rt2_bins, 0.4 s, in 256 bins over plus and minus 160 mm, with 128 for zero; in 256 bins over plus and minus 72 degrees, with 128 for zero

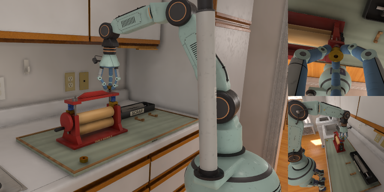R 491 96 224, -1 0 -100, -34 -94 0, 22, tips 0 -19 147, 16 9 146, -17 10 147. Base. Camera -379 868 426, 63 -75 -21, -76 -65 4

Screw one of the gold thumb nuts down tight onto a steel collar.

0 128 128 128 128 128 55 212 128 113 134 144 134 136 112 140 136 128 128 128
